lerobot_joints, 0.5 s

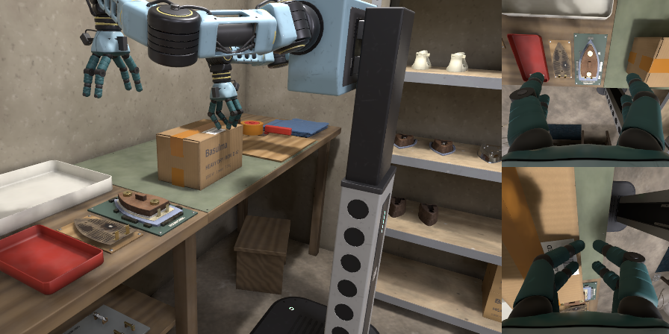R joints 71 15 -85 99 80 -94 -97, 361 20 186, -14 0 -99, -99 0 14, 10, tips 20 -8 128, 19 18 131, -19 18 131, -19 -18 131. L joints 69 72 -53 100 86 -108 117, 452 392 331, 0 0 -100, 2 -100 0, 112, tips 19 65 131, 19 -66 131, -19 -65 131, -19 66 131. Torso joints 798. Base. Camera -299 1062 472, 45 -83 -33, -87 -49 3
{"right_j1.pos": 71.0, "right_j2.pos": 14.9, "right_j3.pos": -84.9, "right_j4.pos": 99.5, "right_j5.pos": 80.1, "right_j6.pos": -93.8, "right_j7.pos": -96.5, "right_grip.pos": 9, "right_thumb_x.pos": 19.6, "right_thumb_y.pos": -8.0, "right_thumb_z.pos": 128.2, "right_index_x.pos": 18.6, "right_index_y.pos": 18.0, "right_index_z.pos": 131.0, "right_middle_x.pos": -18.6, "right_middle_y.pos": 18.0, "right_middle_z.pos": 131.1, "right_ring_x.pos": -18.6, "right_ring_y.pos": -18.2, "right_ring_z.pos": 131.4, "left_j1.pos": 68.9, "left_j2.pos": 72.0, "left_j3.pos": -53.0, "left_j4.pos": 99.9, "left_j5.pos": 86.4, "left_j6.pos": -107.6, "left_j7.pos": 116.6, "left_grip.pos": 100, "left_thumb_x.pos": 18.6, "left_thumb_y.pos": 65.4, "left_thumb_z.pos": 131.3, "left_index_x.pos": 18.6, "left_index_y.pos": -66.1, "left_index_z.pos": 131.3, "left_middle_x.pos": -18.6, "left_middle_y.pos": -65.3, "left_middle_z.pos": 130.9, "left_ring_x.pos": -18.6, "left_ring_y.pos": 65.6, "left_ring_z.pos": 131.3, "t1.pos": 797.7, "forward.pos": 0.0, "left.pos": 0.0, "turn_left.pos": 0.0}

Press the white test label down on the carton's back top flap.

{"right_j1.pos": 73.3, "right_j2.pos": 15.2, "right_j3.pos": -82.3, "right_j4.pos": 100.9, "right_j5.pos": 82.9, "right_j6.pos": -96.7, "right_j7.pos": -95.5, "right_grip.pos": 53, "right_thumb_x.pos": 18.8, "right_thumb_y.pos": -39.5, "right_thumb_z.pos": 131.2, "right_index_x.pos": 18.6, "right_index_y.pos": 38.9, "right_index_z.pos": 131.0, "right_middle_x.pos": -18.6, "right_middle_y.pos": 39.0, "right_middle_z.pos": 131.2, "right_ring_x.pos": -18.6, "right_ring_y.pos": -39.0, "right_ring_z.pos": 131.4, "left_j1.pos": 68.8, "left_j2.pos": 72.1, "left_j3.pos": -53.0, "left_j4.pos": 100.0, "left_j5.pos": 86.4, "left_j6.pos": -107.5, "left_j7.pos": 116.6, "left_grip.pos": 100, "left_thumb_x.pos": 18.6, "left_thumb_y.pos": 66.1, "left_thumb_z.pos": 131.1, "left_index_x.pos": 18.6, "left_index_y.pos": -66.0, "left_index_z.pos": 131.4, "left_middle_x.pos": -18.6, "left_middle_y.pos": -66.0, "left_middle_z.pos": 130.8, "left_ring_x.pos": -18.6, "left_ring_y.pos": 65.4, "left_ring_z.pos": 131.8, "t1.pos": 797.8, "forward.pos": 0.3, "left.pos": 0.2, "turn_left.pos": 0.0}
